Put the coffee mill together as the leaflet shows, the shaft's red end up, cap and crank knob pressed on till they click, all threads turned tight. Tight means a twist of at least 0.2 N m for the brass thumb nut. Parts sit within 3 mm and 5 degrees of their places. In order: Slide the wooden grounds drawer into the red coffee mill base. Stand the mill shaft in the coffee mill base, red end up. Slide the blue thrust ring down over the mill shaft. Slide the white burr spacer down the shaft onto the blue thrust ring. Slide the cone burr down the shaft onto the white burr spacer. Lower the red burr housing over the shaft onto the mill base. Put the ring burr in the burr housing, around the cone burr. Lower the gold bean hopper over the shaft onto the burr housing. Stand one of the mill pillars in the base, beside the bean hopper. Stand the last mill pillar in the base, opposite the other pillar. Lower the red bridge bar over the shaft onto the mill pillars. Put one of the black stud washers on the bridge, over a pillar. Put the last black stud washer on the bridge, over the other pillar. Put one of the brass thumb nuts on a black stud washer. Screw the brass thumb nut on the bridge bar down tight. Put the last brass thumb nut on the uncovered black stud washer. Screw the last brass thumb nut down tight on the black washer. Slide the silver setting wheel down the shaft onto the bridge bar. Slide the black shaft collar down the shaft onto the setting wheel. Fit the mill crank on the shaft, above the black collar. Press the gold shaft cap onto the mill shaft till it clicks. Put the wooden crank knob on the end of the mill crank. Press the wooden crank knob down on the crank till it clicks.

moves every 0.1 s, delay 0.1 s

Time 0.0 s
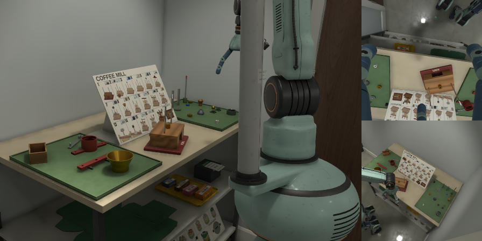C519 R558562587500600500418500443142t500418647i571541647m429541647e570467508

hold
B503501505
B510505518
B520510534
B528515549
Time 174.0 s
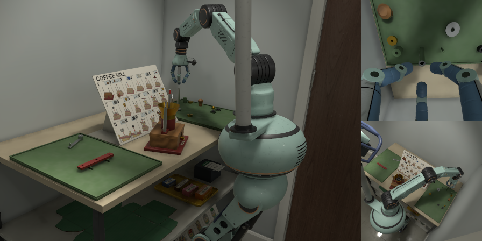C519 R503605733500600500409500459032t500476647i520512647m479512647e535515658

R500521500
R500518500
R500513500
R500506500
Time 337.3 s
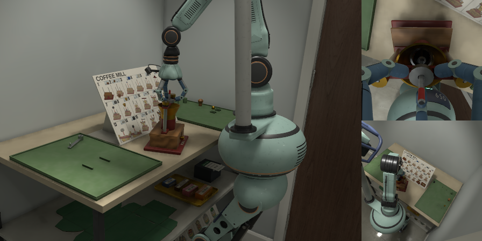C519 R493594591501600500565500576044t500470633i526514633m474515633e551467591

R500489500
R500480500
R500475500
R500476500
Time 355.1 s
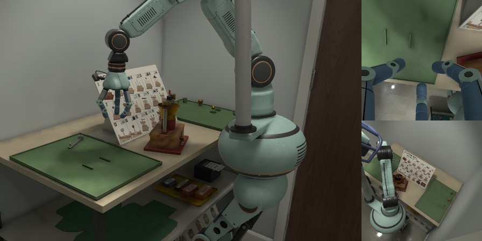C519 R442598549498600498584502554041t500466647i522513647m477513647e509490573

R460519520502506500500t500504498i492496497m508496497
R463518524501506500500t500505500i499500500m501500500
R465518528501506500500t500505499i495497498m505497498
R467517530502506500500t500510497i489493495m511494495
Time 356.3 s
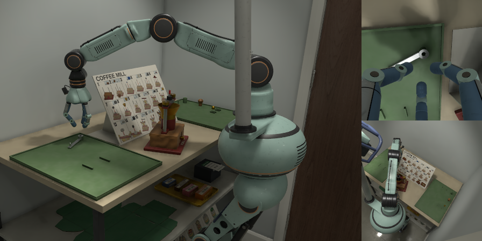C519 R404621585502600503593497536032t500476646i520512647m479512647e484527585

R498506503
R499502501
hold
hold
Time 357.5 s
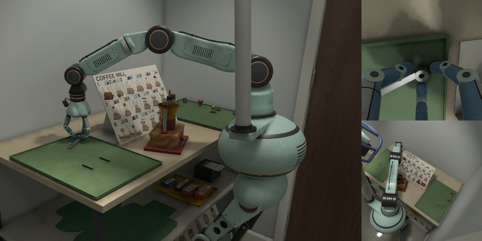C519 R404633586502600503594497534032t500476646i520512647m479512647e481535586

hold
Rt500505500i495497500m504498500
hold
Rt500505500m505498500
Rt500505500i495497500m505498500
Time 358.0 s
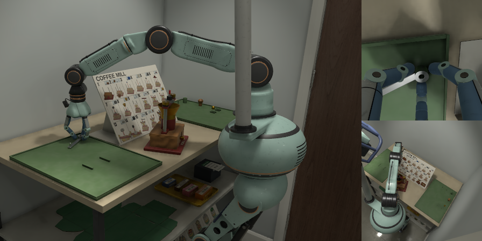C519 R404633586502600503594497534024t500480647i517510647m482510647e481535586

Rt500505500i495497500m504498500
Rt500501500i499499500m501499500
Rt500504498i494497497m506496497
Rt500508496i489494494m511494494
Ri490494494m510494494
Rt500507497
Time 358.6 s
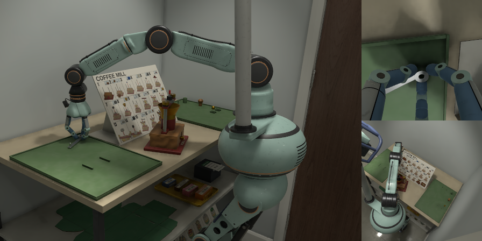C519 R404633586502600503594497534018t500483646i514508647m485509646e481535586

hold
Ri490495495
hold
R500498499
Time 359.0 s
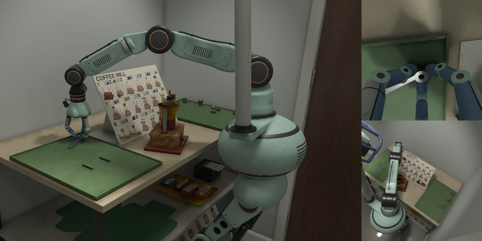C519 R404633586502600503594497534018t500483646i514508646m485509646e481535586

R500490499
R502481498500499500500
R507473495500494500500
R512470492500489500500
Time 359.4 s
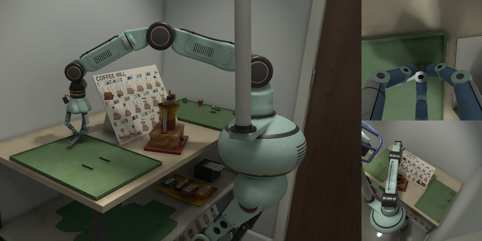C519 R406624584501600503592497539017t500483647i513508646m485508646e483528585

R513472491500485500500t500509496m511494495
R513475491499482500500t500510495i490494494m513494494
R512480491499482499500t500511494i489493493m514493493
R512482492500481499500i489493494
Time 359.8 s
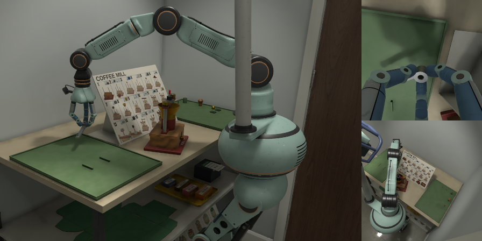C519 R411615581500600503580498559017t500484646i513508645m485508646e489516584

R512484493500481500500t500510495
R512484494499481500500
R513484494499482499500
R513484494499482499500
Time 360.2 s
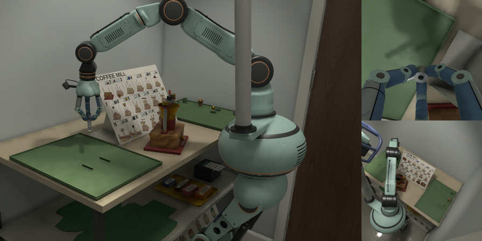C519 R417608578499600503560498580017t500484646i513508645m485509646e494507583

R513485494499481500500
R514485494500481500500
R514485494500482499500
R514484495499482499500
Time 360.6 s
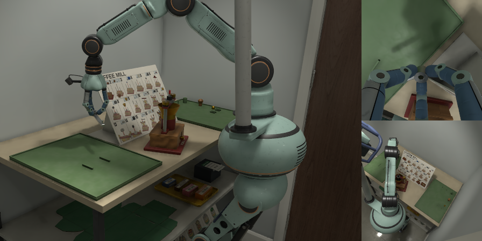C519 R423602575498600503535498594017t500484646i513508645m485509646e499499582

R514485495499482499500
R515485495500481499500
R515486496500481499500
R515486497499482499500
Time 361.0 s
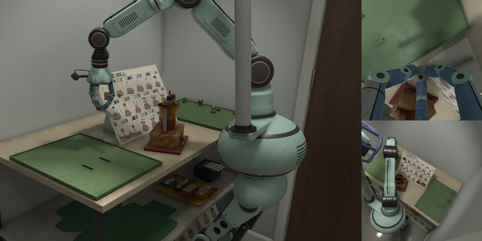C519 R429595573499600502506498600017t500484646i513508645m485509646e506492582

R515486497499482499500
R516486497500481499500
R516486498500481500500
R516486498500482500500i490493495m514492492
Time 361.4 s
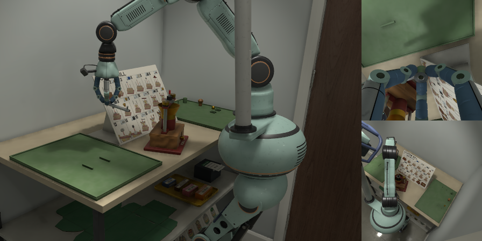C519 R436589572498600501477499597017t500484646i513508645m485509646e513486583

R516487498500482499500
R516487499500481498500
R517487500499481499500
R517488500499482499500
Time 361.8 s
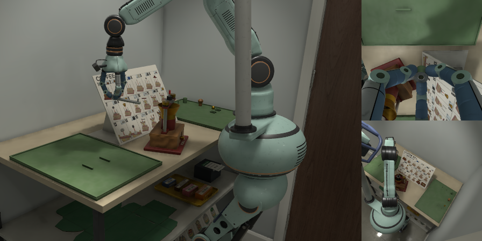C519 R443584571499600500451499587017t500484646i513508646m485508646e520481584

R518488501500482499500
R517488501500482499500
R518489502500482499500
R518489502500481499500
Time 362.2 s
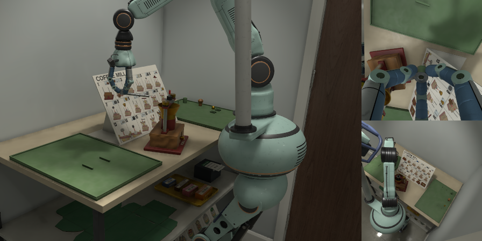C519 R451579572499600500428499570017t500484646i513508646m485508646e527476585

R518489503500481499500
R518490503500482499500
R518491504501482499500
R518491505501482499500
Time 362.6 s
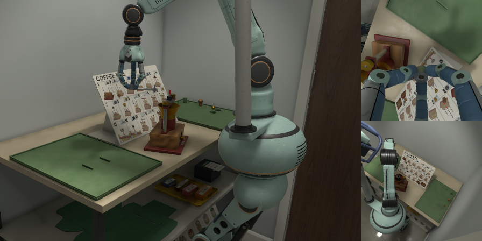C519 R460574573500600501411499546017t500484646i513508646m485508646e535472586

R519491505500482499500
R519492506500481499500
R518493506500481499500
R518494507501482499500
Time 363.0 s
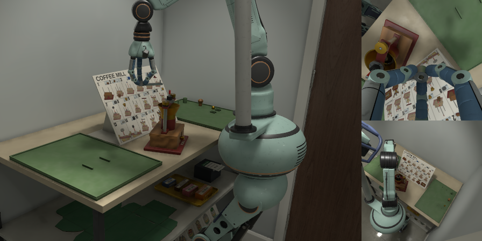C519 R468571576500600501402500519017t500484646i513508646m485508646e544469587

R519494508501482499500
R519494508500481499500
R519495509500482499500
R521497510501482499500
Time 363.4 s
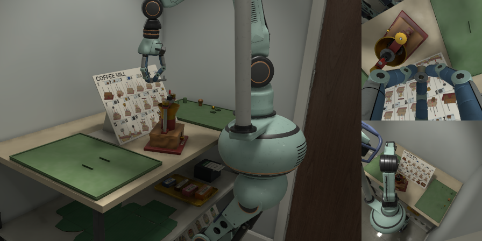C519 R476569579500600501400500491017t500484646i513508646m485508646e552467589

R524499513501482499500
R527500517501483499500
R528504520500487500500
R526508520500492500500
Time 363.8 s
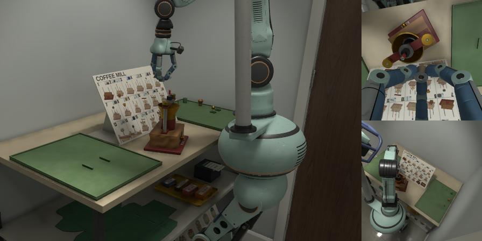C519 R488570587500600502406500467017t500484646i513508646m485509646e563465590

R517510515
R508510508
R503506503
R501502501
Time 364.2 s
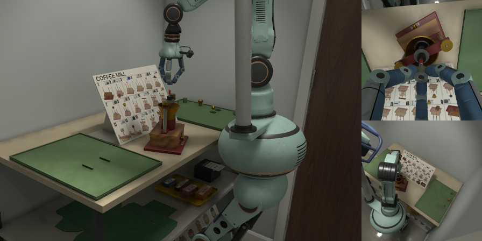C519 R493574591500600502407501464017t500484646i513508646m485508646e566465590

R500500500
hold
R500500500501500500500
R500503499502500500500t499511494i491493495
R499505499503501500500
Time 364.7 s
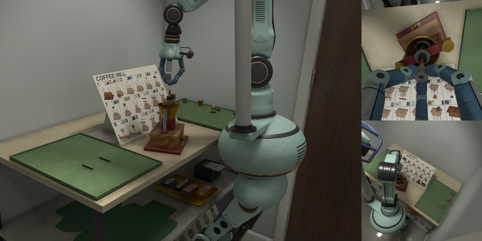C519 R493574591500600503407501464017t500484646i513508646m485508646e566465590

R499507500503501500500
R500509500502501500500
R501510500
R500510500
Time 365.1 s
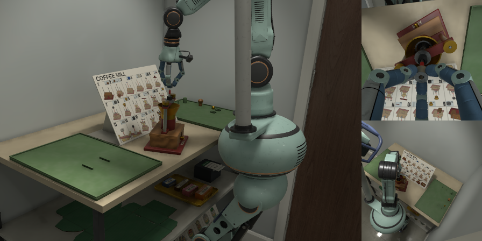C519 R493578591500600507406503465017t500484646i513507646m485509646e563465590

R500511500
R500512500
R500512500
R500510500
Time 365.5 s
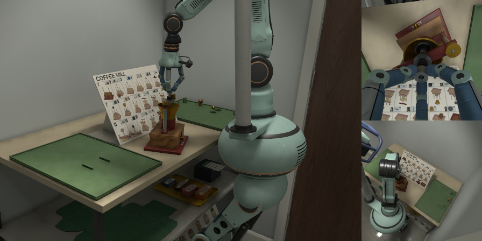C519 R493583591500600507406503465017t500484646i513507646m485509646e559466590

hold
R500501500t499511495i491494496m514491492
hold
hold
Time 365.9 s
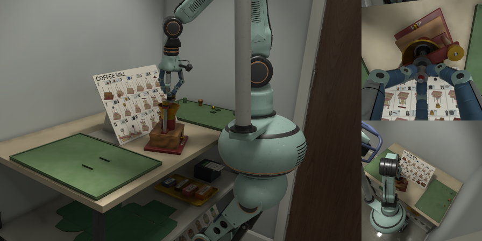C519 R493585591500600507406502465017t500484646i514508646m485509646e558466590

hold
hold
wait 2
Rt499510496i491495496m512492493
Rt500504498i496498498m506496497
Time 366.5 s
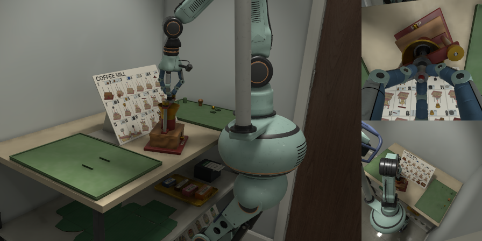C519 R493585591500600507406502465017t500484646i514508646m485508646e558466590

Rt500499500i501500500m499500500
Rt500498500i502501500m498502500
Rt500496500i504502500m497502500
Rt500495500i506504500m496503500
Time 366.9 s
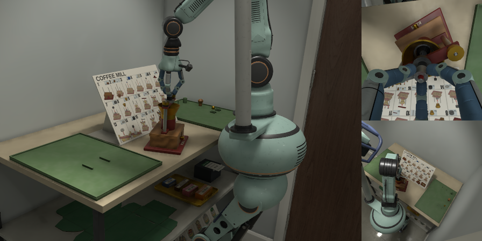C519 R493585591500600507406502465022t500481646i516509646m483510646e558466590

Rt500495500
Rt500498500
Rt500499500
R500494500
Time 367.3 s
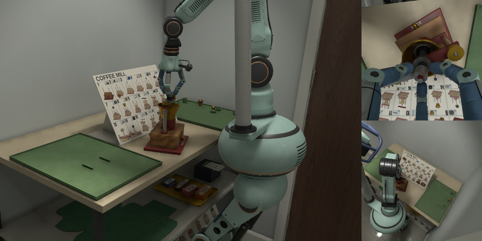C519 R493585591500600507406502465032t500476646i521512646m480512646e558466590

R500485500
R500482500
R501484500
R500489500
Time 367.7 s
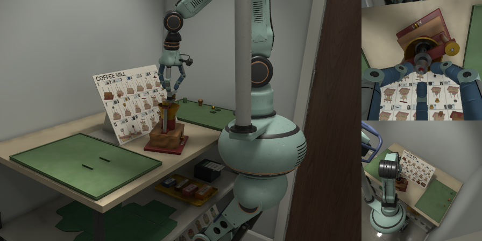C519 R493578591500600507406502465032t500476646i521512646m480512646e563465590

hold
hold
R503495506t500502500i498499500m501499500
R507490515t500503499i496498498m504497498
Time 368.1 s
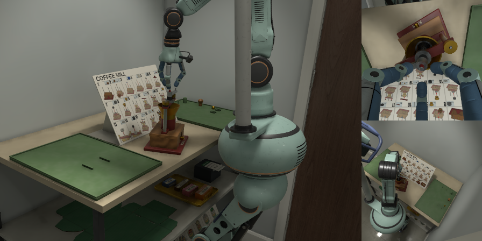C519 R493576592500600507406502465032t500477646i521512646m480512646e565465590

R513490528t500501500i499500500m500499500
R518494540500501500500t500505498i494496497m507496497
R520498546t500499501i502501501m499501501
R521501549500502500500t500503499i496498499m504498499
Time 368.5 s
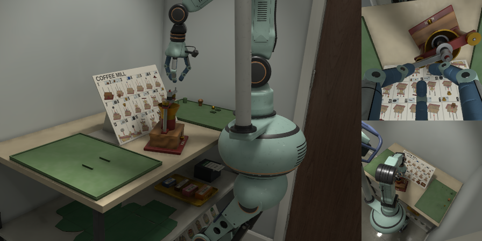C519 R502573610500600505406502466024t500479646i517510645m483510645e572465588

R522504549500502500500t500498501i502501502m497502502
R523507550500502500500
R522509549501502499500
R522510550501502499500
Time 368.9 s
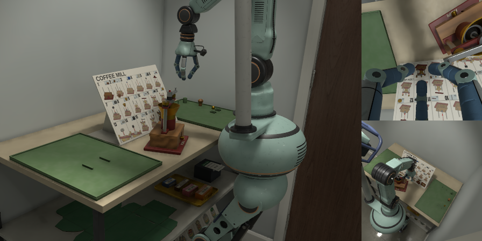C519 R510576629500600504405501469027t500479646i518510647m482511647e569465586

R522511550500502499500
R521513548500502500500
R522514549501502500500
R522515549501503499500
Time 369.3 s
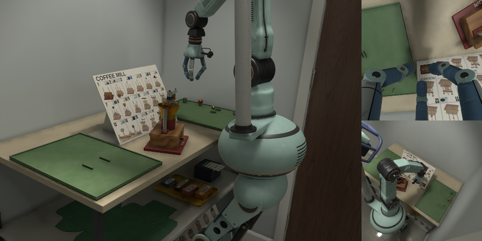C519 R520581651499600503404500472027t500478646i518511647m481511647e560466593

R521516548
R521517547501502500500
R521518548500502500500
R521519548500502499500
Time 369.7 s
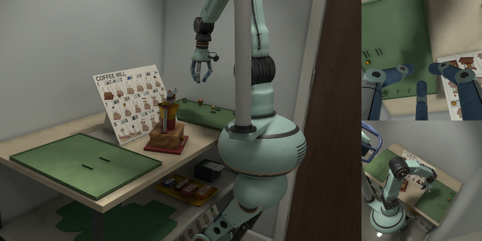C519 R529588671499600502403500475027t500478646i518511647m481511647e554470609

R521521547500502499500
R521522546501503500500
R520523546501503500500
R520524546500502500500
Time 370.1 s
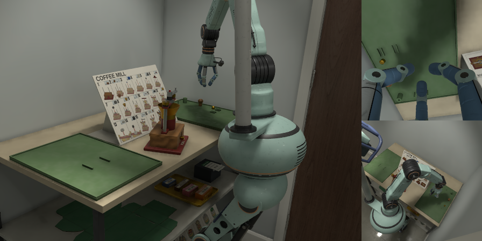C519 R538597692500600501402500478027t500478646i518511647m481511647e553478627

R519526544500502500500
R519528543
R519530542501502500500
R517531539
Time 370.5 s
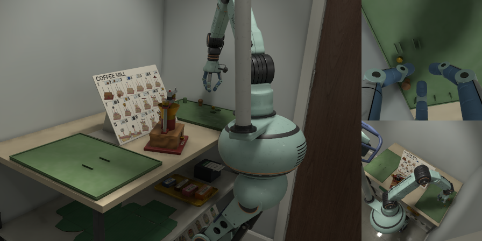C519 R547609711499600500402499481027t500478646i518511647m481511647e554490645

R514530533
R511528525
R507523515
R503517508
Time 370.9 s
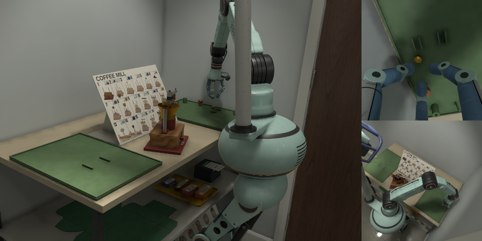C519 R552621722499600500402499481027t500478646i518511647m481511647e556502657

R501509503
R500503501
hold
hold
R500507500
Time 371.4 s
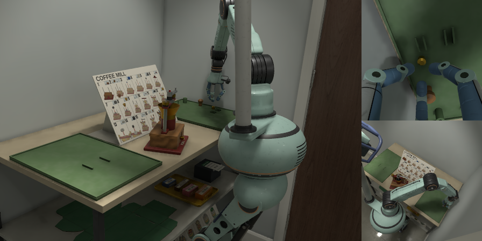C519 R552623723499600501402500481027t500478646i518511647m481511647e556503658

R500514500499501500500
R500520500
R500522500
R500518500
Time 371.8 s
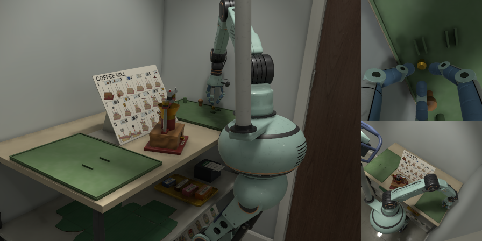C519 R552630723500600500402500482027t500478646i518511647m481511647e556508661

R500512500
R500506500
hold
hold
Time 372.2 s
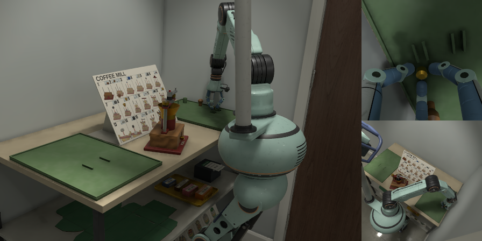C519 R552634723500600500402500482027t500478646i518511647m481511647e556510662

Rt500504500i495497500m505497500
hold
Rt500504500i495497500m505497500
Rt500504501i495497500m505497500
Rt500504501i495497500m505497500
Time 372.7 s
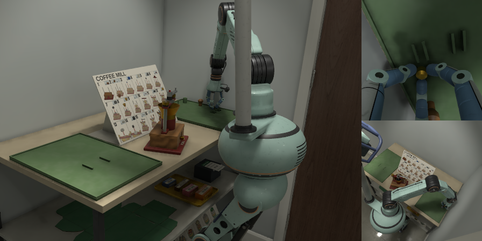C519 R552634723500600500402500482017t500483646i514508647m486508647e556510662

Rt500505500i499500500m501499500
Rt500504497i494497496m506497496
Rt500508495i489493493m511494493
Rt500510494i484491491m516491491
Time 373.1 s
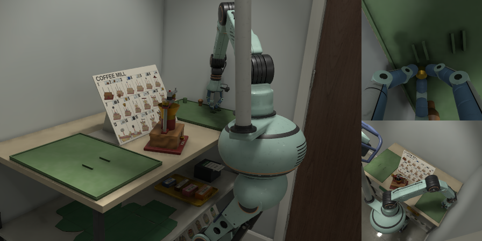C519 R552634723500600500402500482014t500485647i513507647m487508647e556510662

Ri485492492m514492492
hold
hold
R499493498
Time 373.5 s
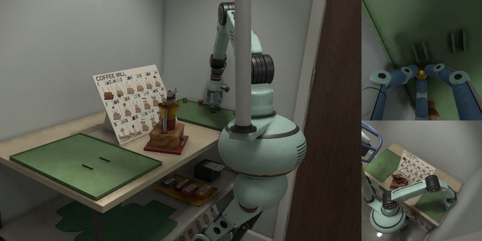C519 R552634723500600500402500482013t500485646i512507647m488507646e556510662

R497485495
R493479484
R488476473500499500500
R484475465
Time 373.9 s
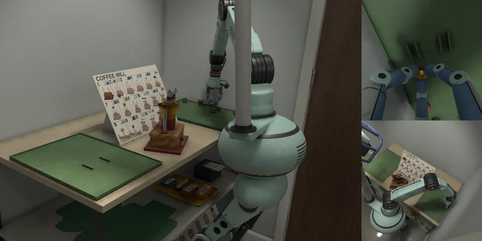C519 R549626716499600501402500482013t500485646i512507647m488507646e554501656

R482475460499499499500
R481475457499498499500
R480476456499498500500
R480477456
